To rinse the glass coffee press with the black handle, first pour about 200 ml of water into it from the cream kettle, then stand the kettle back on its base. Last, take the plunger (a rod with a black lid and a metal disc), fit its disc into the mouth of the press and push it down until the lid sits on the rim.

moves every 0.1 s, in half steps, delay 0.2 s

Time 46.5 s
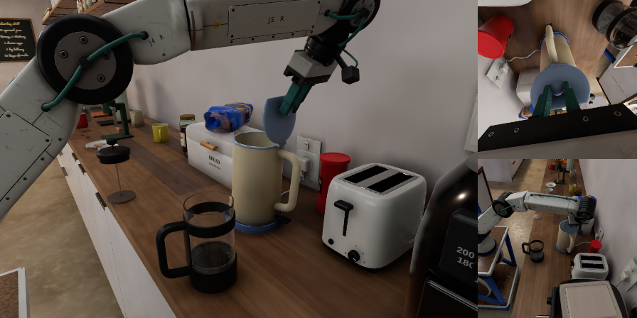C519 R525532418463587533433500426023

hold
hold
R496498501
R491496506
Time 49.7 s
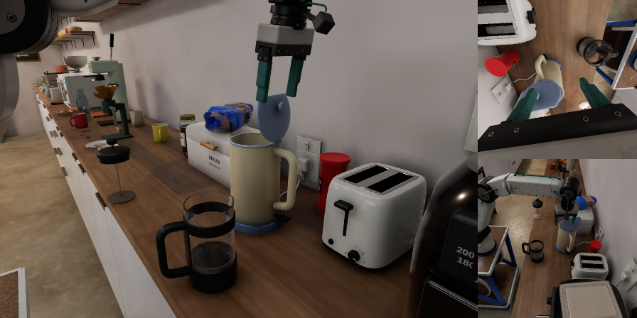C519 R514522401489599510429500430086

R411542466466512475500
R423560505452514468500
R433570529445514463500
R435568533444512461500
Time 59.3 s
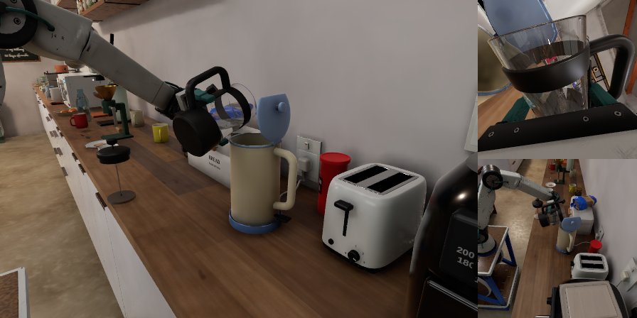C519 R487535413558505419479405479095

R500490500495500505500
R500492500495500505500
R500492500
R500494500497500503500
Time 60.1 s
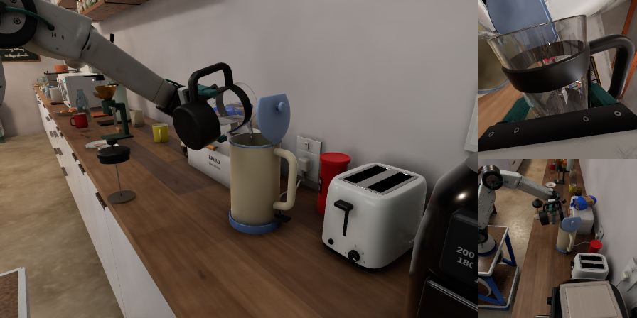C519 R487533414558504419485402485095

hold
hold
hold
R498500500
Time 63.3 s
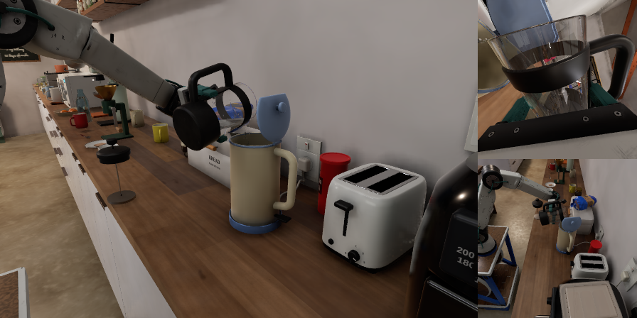C519 R487533414558504419485402485095

hold
R500506498507500492500
R497514495513500487500
R492514492515500484500
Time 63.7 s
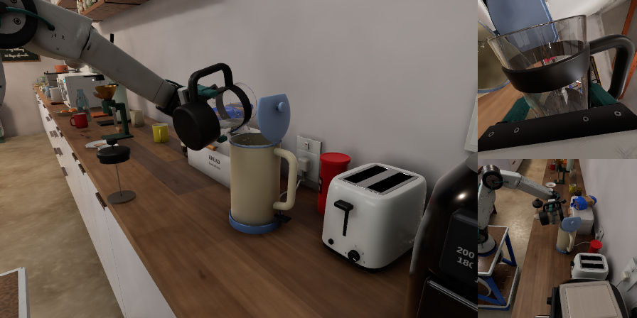C519 R487533414558504419485402485095

R490510490517500482500
R487508488518500482500
R485510487518500482500
R484512485518500482500
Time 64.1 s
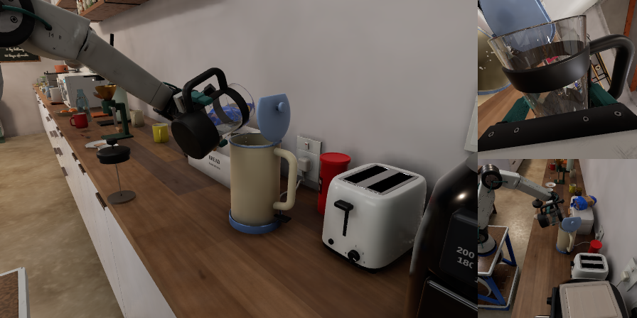C519 R486536412559506419473407473095

R484516483520500481500
R484516483520500481500
R482518483518500482500
R484520483518500482500
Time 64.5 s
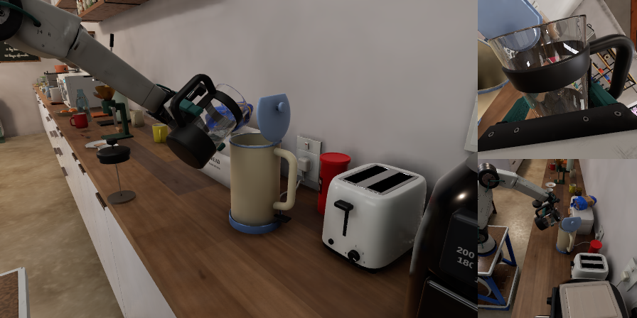C519 R482540409560510421460418459095

R484524485518500482500
R484530485518502482500
R486532485518500480500
R487532487518500480500
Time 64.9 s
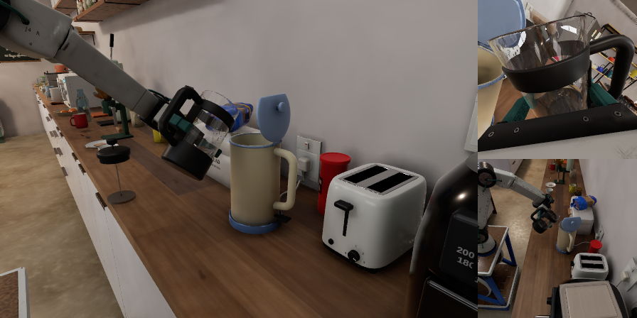C519 R479545405562513423449432448095

R487532487518502482500
R492536481518504482500
R498538472517506482500
R506542462515510482500
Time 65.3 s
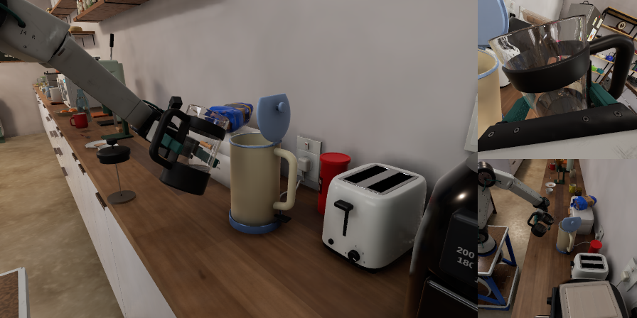C519 R476553402564514424439450439095

R514546454515514482500
R518548451513516483500
R516546449513516483500
R516546451513516483500
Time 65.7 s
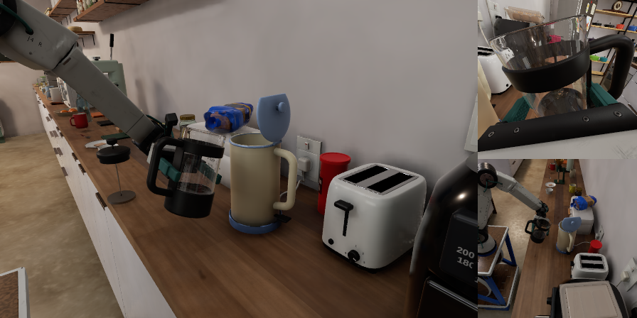C519 R477563394560515422428468438095

R516544451512516481500
R516544453513514483500
R515542458511514485500
R511536465508512488500
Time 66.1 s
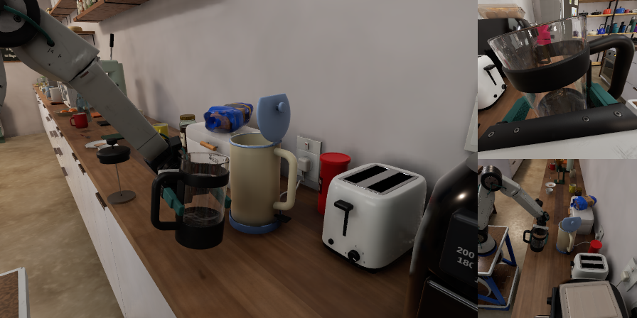C519 R481573383552515416417485446095

R509530474506508490500
R504524483505506495500
R502524491
R502522498
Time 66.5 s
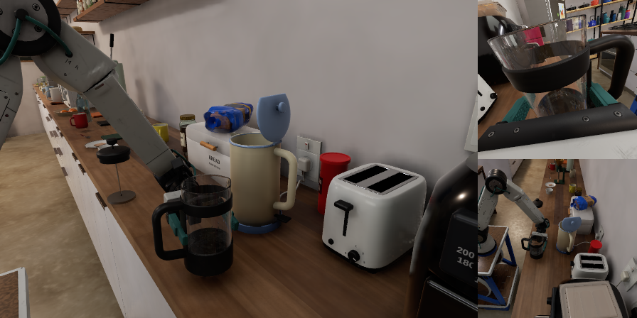C519 R484582375547516413412497452095

R500522500500500498500
R500520500
R500516500
R500508500500500502500
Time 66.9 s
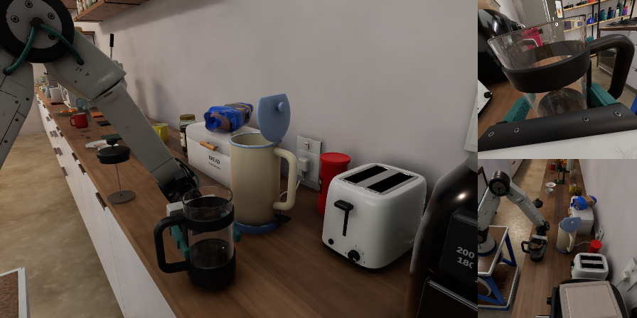C519 R484588374546517413411499454095

R498502500
R498500500500500500500
hold
R500498500
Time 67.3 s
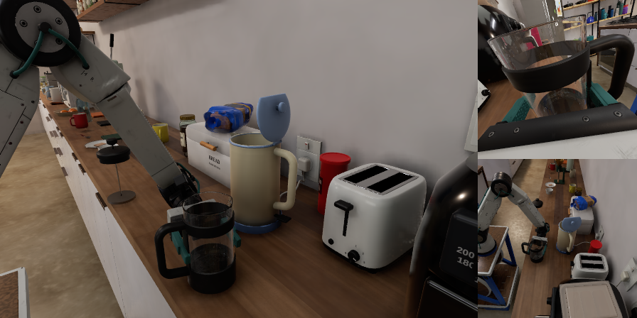C519 R484590374545517413411499454095

hold
hold
hold
hold
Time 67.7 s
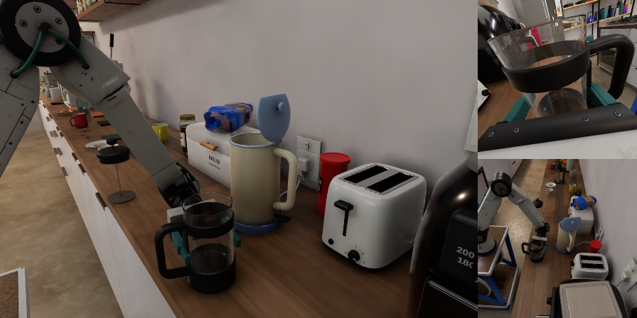C519 R484590374546517413411499454095

hold
hold
hold
R500498500500500500515
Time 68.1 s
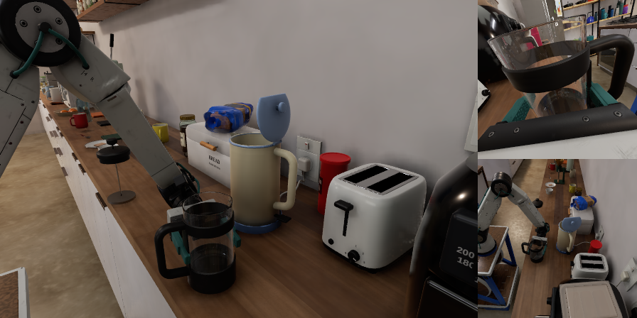C519 R484590374546517413411499454095

R500500500
hold
hold
hold
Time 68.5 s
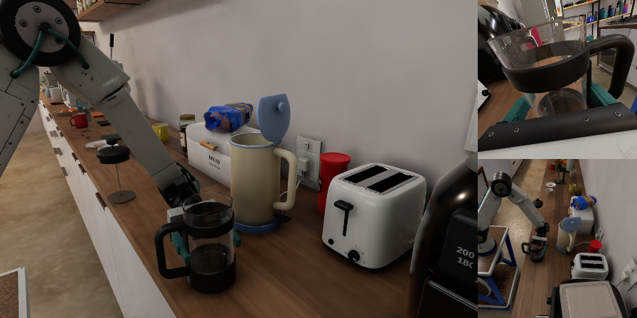C519 R484590374546517413411500454109

hold
R491498514
R484494530
R477492544
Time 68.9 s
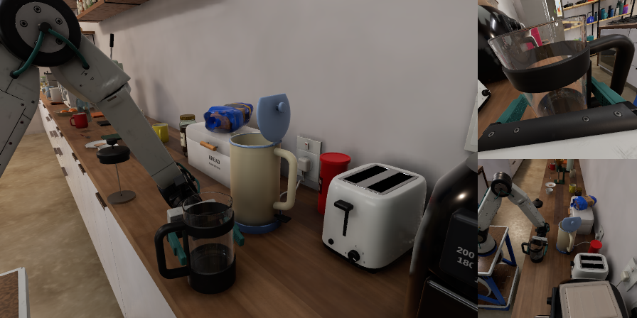C519 R485590374546517413411499454110

R472490551
R471488555
R473490553
R475492544
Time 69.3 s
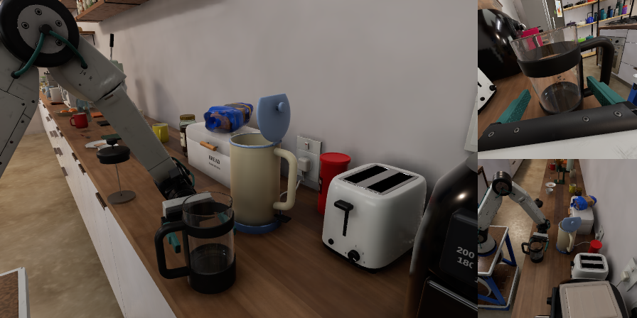C519 R480588383546517413411499454110

R481492535
R490496519
hold
hold
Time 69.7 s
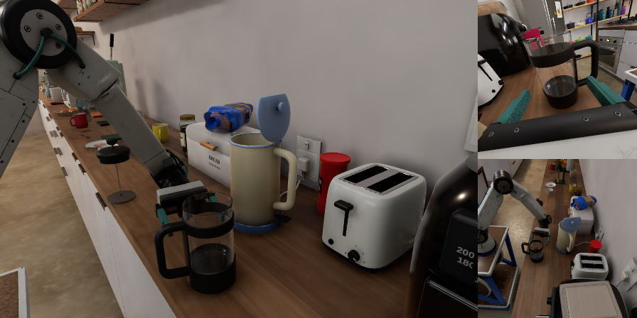C519 R474586393546517413411499454110

hold
R498482502504500501460
R495462505509500504460
R492440508518500508460
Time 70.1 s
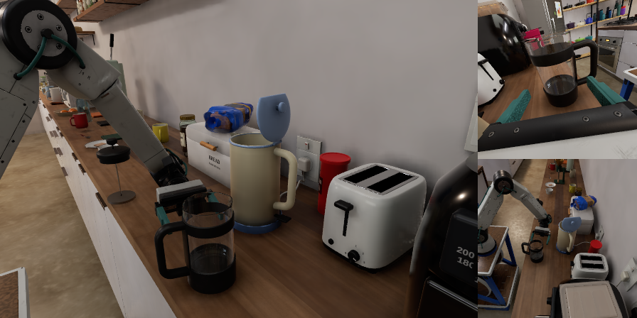C519 R474586394546517413411499454110

R492426512526500515460
R494408511537498520472
R496398511544496523500
R499392506549494526500
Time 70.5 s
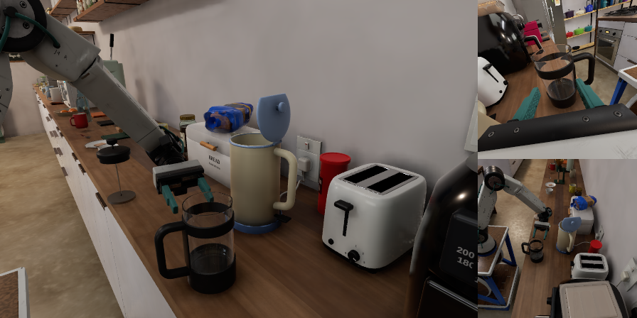C519 R473574396544531416411500454070

R509398502550492530500
R528412488550492532500
R550430477551490536500
R563434470553488537500
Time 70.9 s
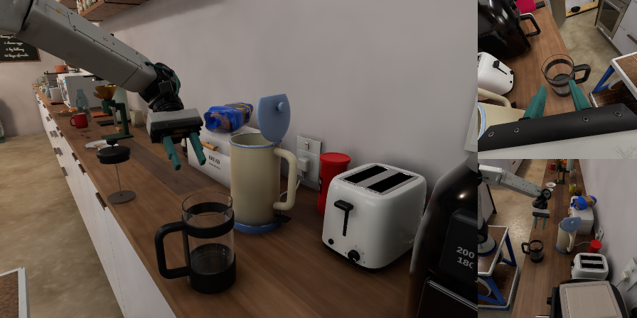C519 R473551397537567436414499449044

R563434470553488536500
R563432470553488536500
R565434478550486534500
R575452508542486532500
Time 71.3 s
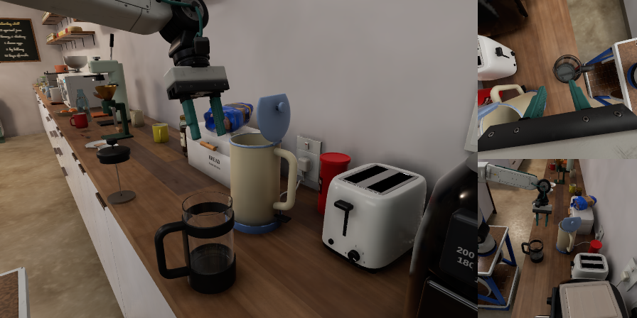C519 R485536391518594471419498442044

R586472545535488527500
R589488571528488525500
R587494579521488522500
R585502580519488520500
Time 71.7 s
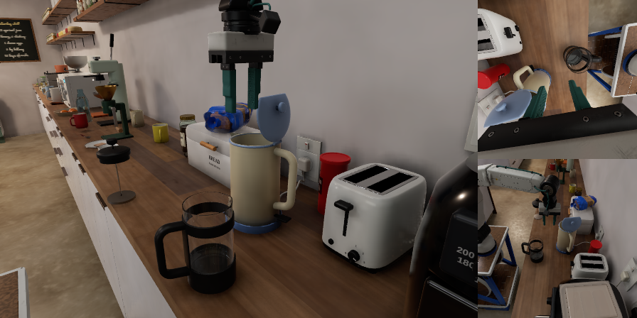C519 R502525393495600505425500434044

R576502575518490518500
R552508568516492517500
R528518561516494517500
R504520548514498515500
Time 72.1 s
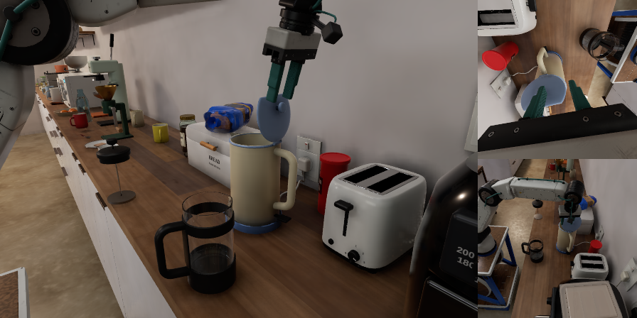C519 R520523409480596519431500427044

R491520535511500514500
R488510519
hold
R498500500
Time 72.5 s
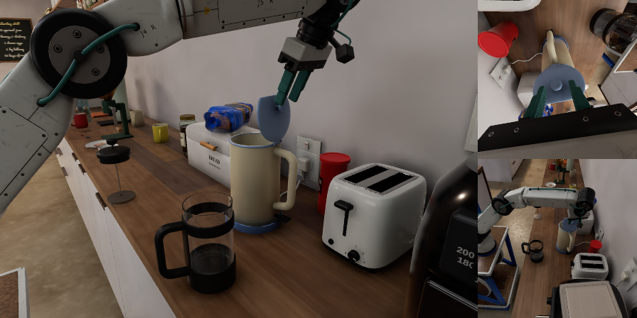C519 R523526419468591528433500425044

hold
R498502500500500502500
R497508503503500503500
R495514505505500503500
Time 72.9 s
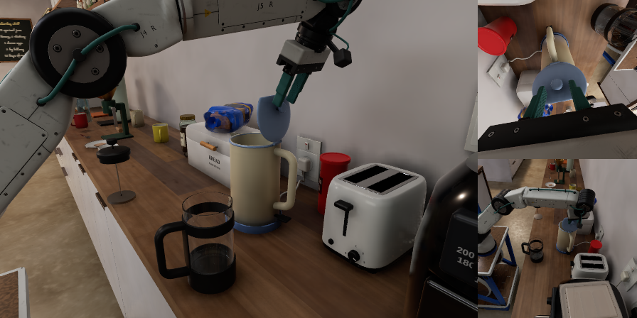C519 R523527420468590529433500426044

R493516506505500503500
R493514506503500505500
R497508503
hold
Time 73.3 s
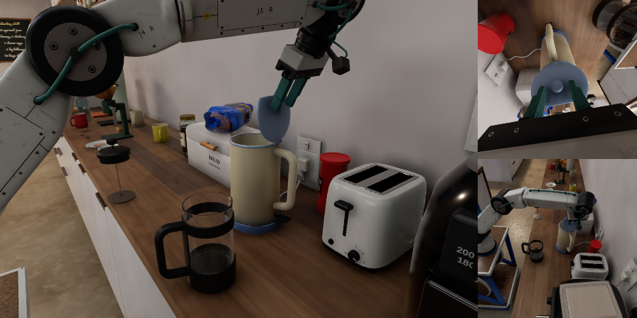C519 R521530421465588531433500425044

hold
hold
R500500500500500500474
hold
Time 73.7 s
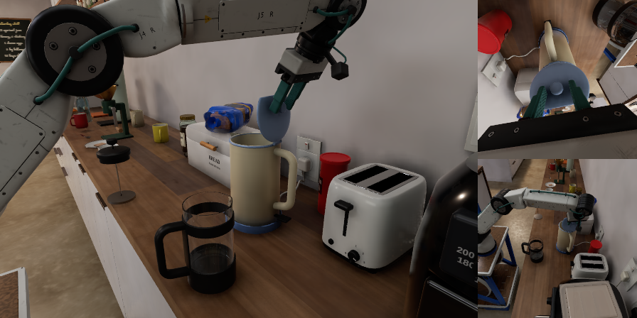C519 R521531421464588532433500426044

hold
hold
hold
hold
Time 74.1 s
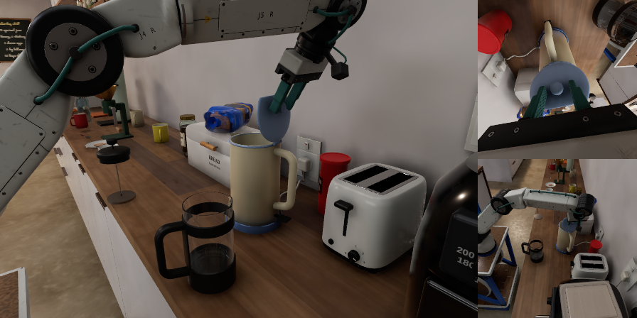C519 R521531421464588532433500426043

hold
R500498500500500500492
hold
hold
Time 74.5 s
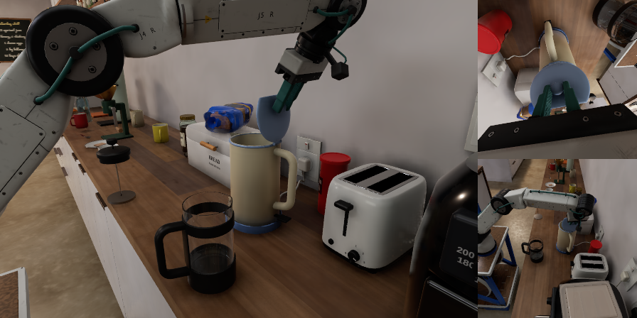C519 R521531421464588532433500426023

R495498503
R490498508500500498500
R483500514497500495500
R479502517494500493500
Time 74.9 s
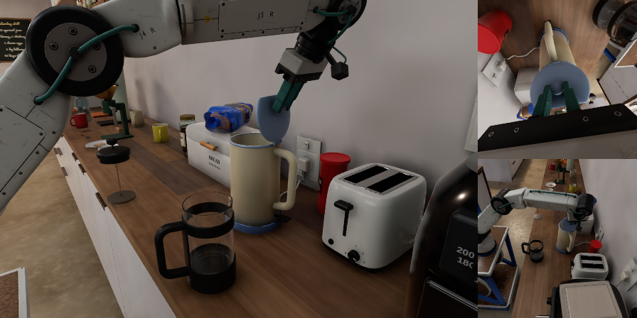C519 R521531422464588532433500426023

R476506522492500492500
R475510524489500488500
R473514524487500487500
R474518522487500487500
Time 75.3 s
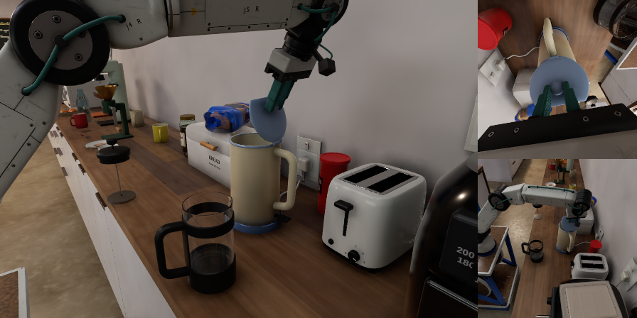C519 R517531426469591528433500426023

R476520522487500487500
R478524519487500487500
R479526517487500487500
R483526514489500486500
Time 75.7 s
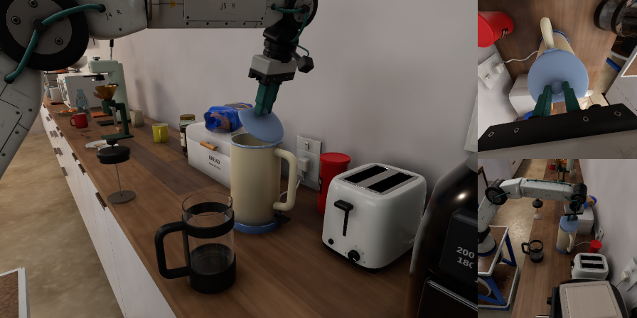C519 R511535431479596519433500426023

R487526513489500488500
R490524510492500490500
R492524508492500492500
R493520506495500495500
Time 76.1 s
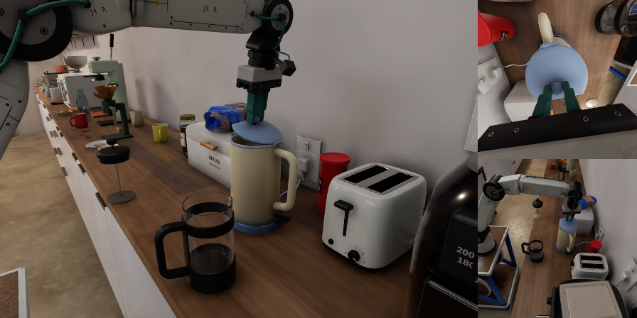C519 R507541434489599510433500426023

R497516503497500497500
R498512500497500497500
R498508500
R498506502
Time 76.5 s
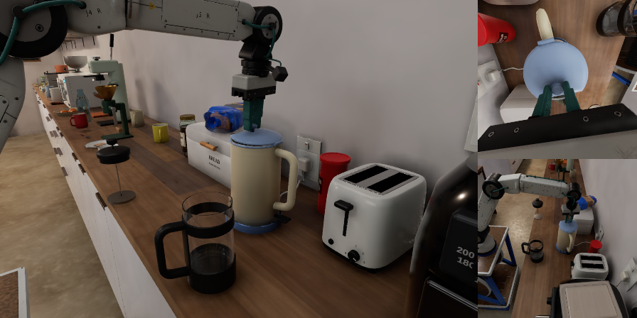C519 R506545435494600506433500426023

R500504500
hold
hold
R500500500
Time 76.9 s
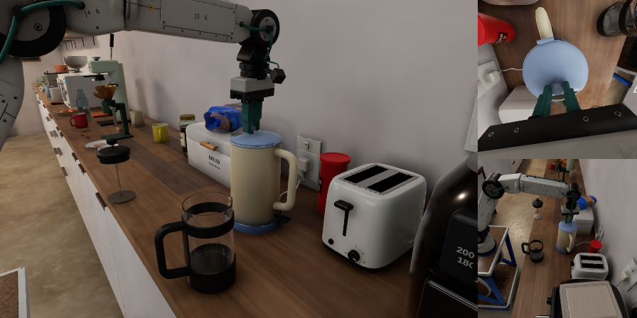C519 R505546436495600505433500426023

hold
hold
hold
R500500500500500500529
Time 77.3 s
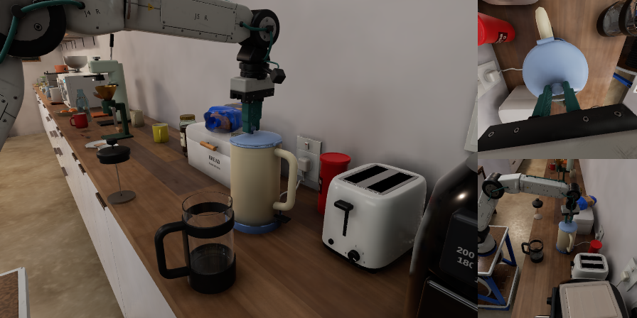C519 R505546436495600505433500426023

hold
hold
hold
hold
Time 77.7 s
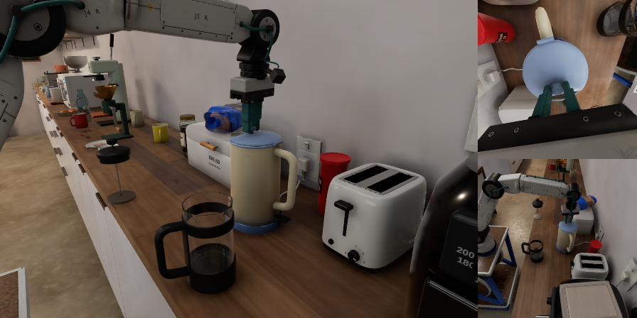C519 R505546436494600505433500426023

hold
hold
hold
R513490487
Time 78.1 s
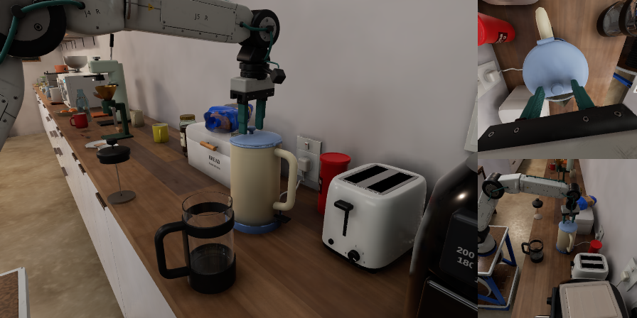C519 R505546436494600505433500426052

R529482473
R546486459
R560496448
R567514440
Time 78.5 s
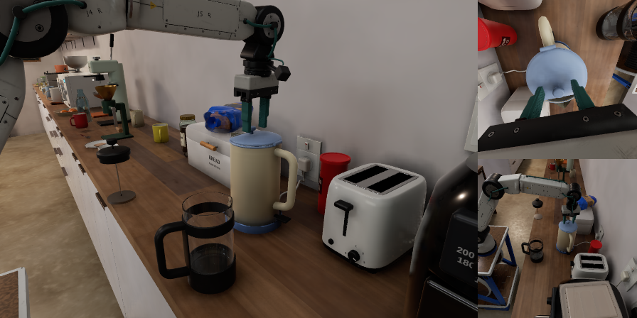C519 R508544433495600505433500426052

R558532446
R531558473
R503578497
R493580506
